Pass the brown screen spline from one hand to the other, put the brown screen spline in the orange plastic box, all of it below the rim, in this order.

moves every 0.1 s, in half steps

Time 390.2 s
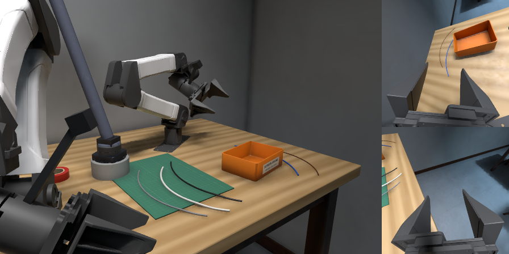C515 R489554322586550511523481405075 L528543475577552463436554445075

hold
R502498504496496500500 L504502500504504498500
R505496511490490498500 L511506500509512496495
R514488522479478496500 L524510500522526490500
R522480536463462494500 L540518502539542483496
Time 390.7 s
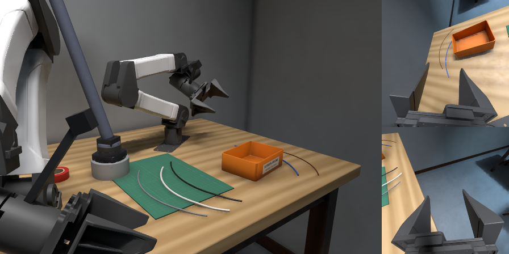C515 R490554323586550512525480405075 L528543473575552459434555449070

R531472546449448492500 L556530508552552480500
R536464548436438488500 L571538513561560476496
R537462550430434484500 L580542518571564467500
R538466553427432483500 L581542517577570460496
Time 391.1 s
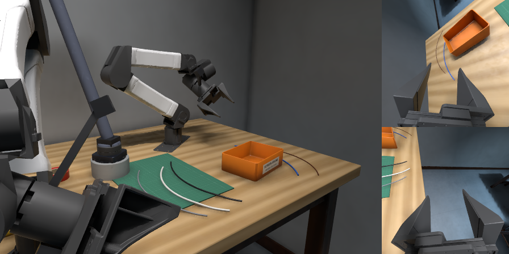C515 R495550330583550524546460421075 L533547472563557447426564479062

R538470558429432481500 L582532519580574452500
R536472558428432479500 L587520519580578448497
R538470553426432475500 L586516517579580446500
R541470550427432473500 L585524516578582449496
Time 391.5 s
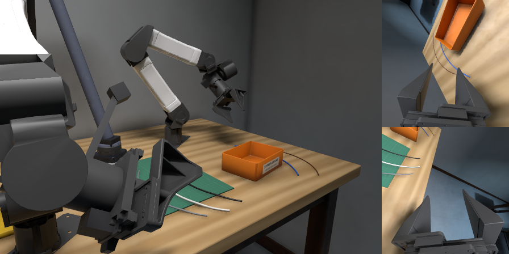C515 R500546340578551537563438454075 L542552472553564443436573524055

R544470546427432468500 L577528512577582451500
R544472546429432467500 L575532513576582454496
R544474546430432465500 L574534514575582457500
R544476546431432462500 L572540515574582459496
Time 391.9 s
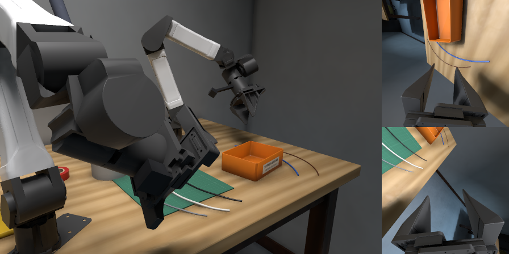C515 R505541348572552546563423490075 L550555471545570445463571560047

R543476545432432459500 L570544516575582461500
R544478546436430458500 L564552518574582464496
R541478545438432457500 L558556518574582466500
R539478544441434458500 L556556519574582466496
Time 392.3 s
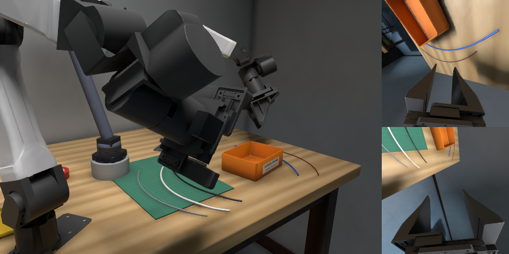C515 R511536357564553555541415534075 L559562471536580452505549587039

R532482539449440463500 L557556521573582466500
R524488531457452471500 L562554521572582465500
R516496517467466479500 L562546521564574466500
L557536521555562470500
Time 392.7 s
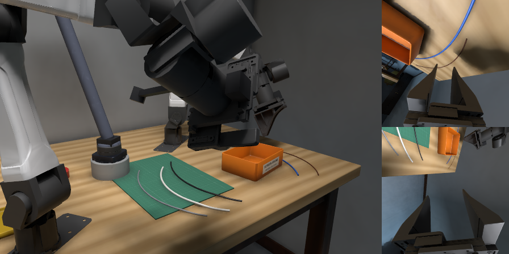C515 R516532363559554560515420558075 L564570471531588465542521588035

L549522518542544475500
hold
hold
hold
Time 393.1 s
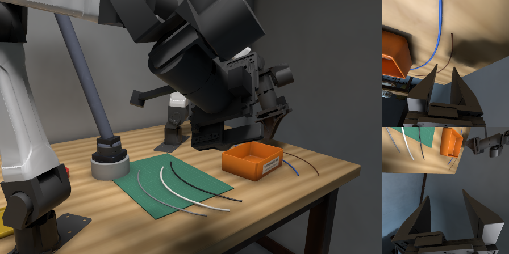C515 R516533363558555560511422562075 L567573473532591473557505582035

L526498504507508491495
L525510498506508493500
L528524494508510492497
L529538492508510494500
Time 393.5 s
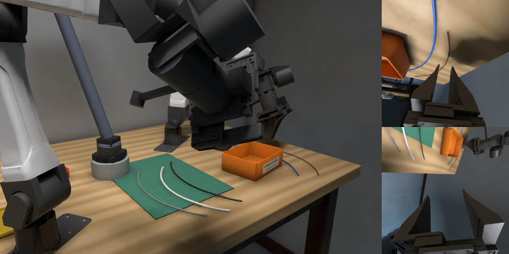C515 R516533363558556560511422562075 L568573474533591474559502581027

L528548490
L524550494507508495500
L517548499505506496496
L510546502
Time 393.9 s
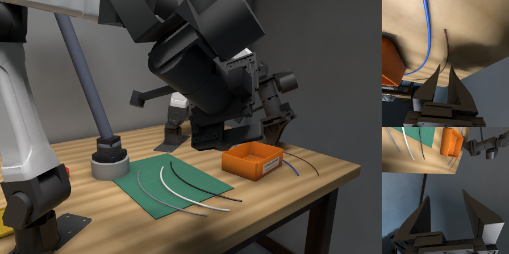C515 R516533363558556560511422562075 L571579472533591475561500579023

L503542503
L503534501
hold
hold
L503528501
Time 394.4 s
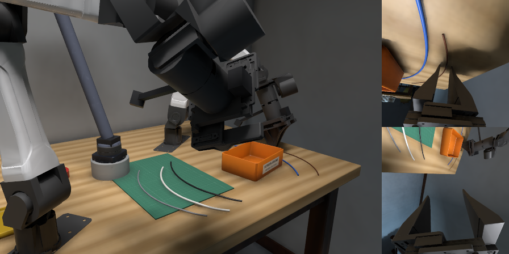C515 R516533363558556560511422562075 L571582472533591475562499579023

L501534502504502498483
hold
L505534507
L512534512508500494497
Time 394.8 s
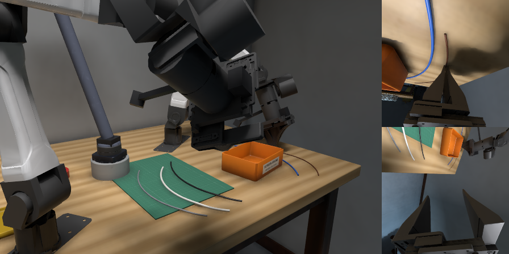C515 R516533363558556560511422562075 L570582471531591472562502578000

hold
L513534514508500494506
hold
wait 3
L511518510
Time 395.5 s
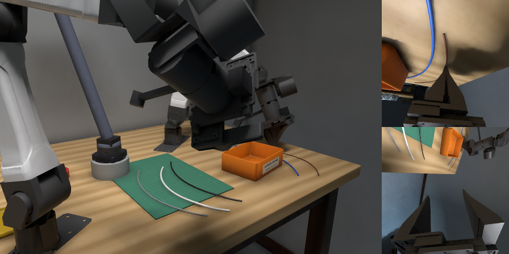C515 R516533363558556560511422562075 L570582471532591472562502578000

L508502508508500494508
L504482505
L502462504508500494526
L502450504
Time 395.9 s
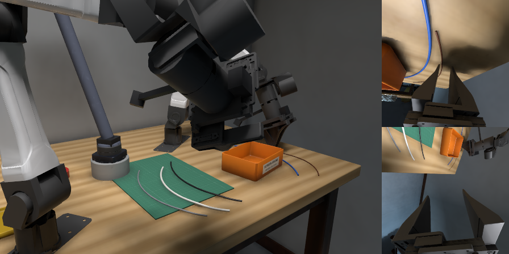C515 R516533363558556560511422562075 L570581471533591474562499578026

L495446498
L501444497
hold
hold
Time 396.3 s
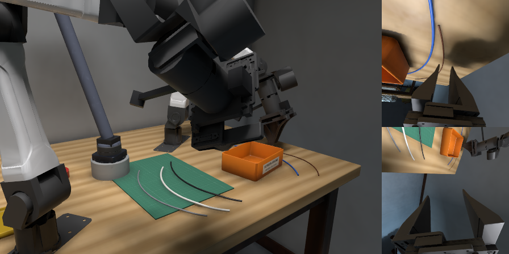C515 R516533363558556560511422562075 L570576471534591475563499578026

hold
L501492493503492501496
L510502487503486503492
L514512481503482503500
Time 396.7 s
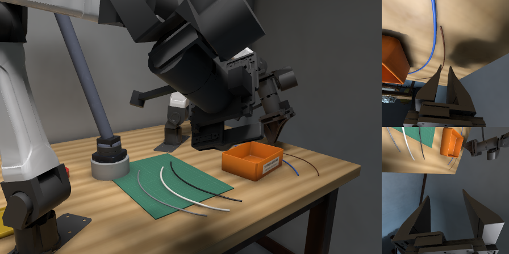C515 R516533363558556560511422562075 L570576470533591476561499579018

L516524482504480505500
L514534487504482505500
L515538494
L518532497
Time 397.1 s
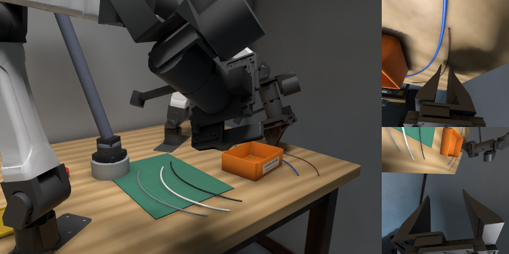C515 R516533363558556560511422562075 L570580469531593479556500583018

L518526497
L512522497
hold
L502518499
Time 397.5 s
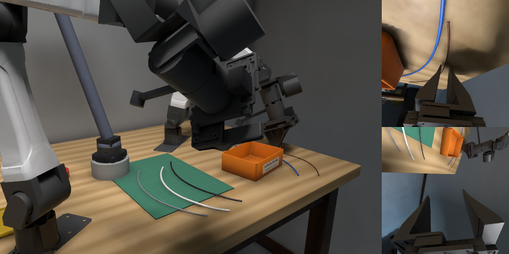C515 R516533363558556560511422562075 L572581469533592479555499583018

hold
L498520501
L496526500
L496534500502498504488
hold
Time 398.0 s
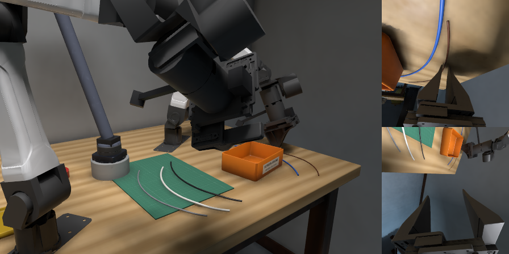C515 R516533363558556560511422562075 L572582468534592479555499584004

L494530501
L496526500502498504497
hold
L492526501502498504506
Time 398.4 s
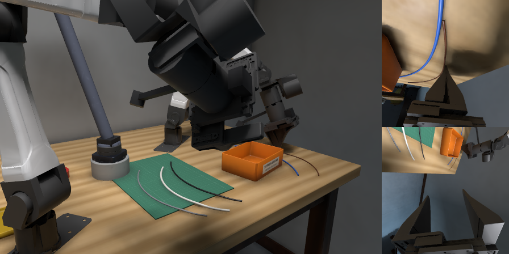C515 R516533363558556560511422562075 L573582468534592479555498584000

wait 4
L493502499
L491482500
L480474500
L468472501500500504516
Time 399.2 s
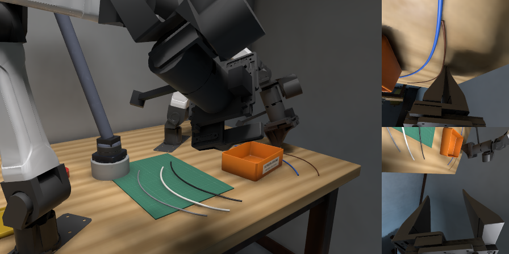C515 R516533363558556560511422562075 L572582469534592480555498584002

L464472502
L466474502
L470484500
hold
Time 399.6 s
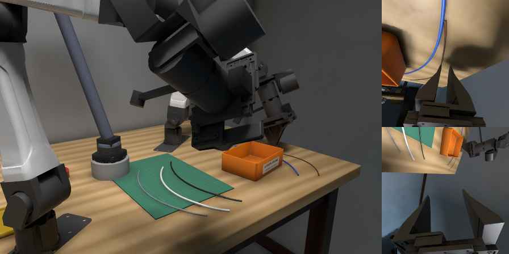C515 R516533363558556560511422562075 L570578469535592480555498584018

hold
hold
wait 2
L483498492502500504503
L482500488
